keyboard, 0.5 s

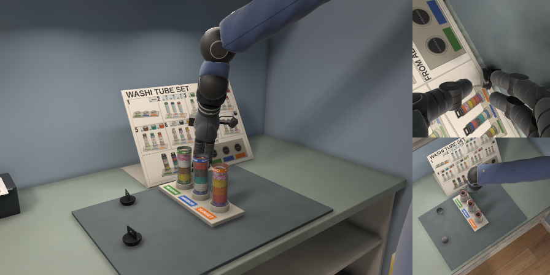R -12 365 1001, -12 88 45, -1 45 -89, 22, tips 0 -23 177, 15 21 178, -15 22 178. Base. Camera 442, 0 29 96, 100 -1 0

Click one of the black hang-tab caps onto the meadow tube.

> a4 f4 w2 i1 q2 l1 x1
